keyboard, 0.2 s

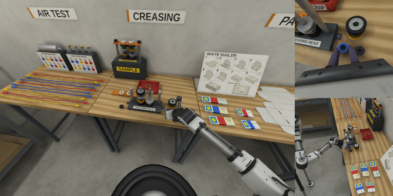R 140 577 452, -17 70 69, 97 1 23, 29. Base. Head 8 45. Camera 1456, 0 71 71, 100 0 0

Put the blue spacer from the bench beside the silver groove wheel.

> a10 r36 s1 x29
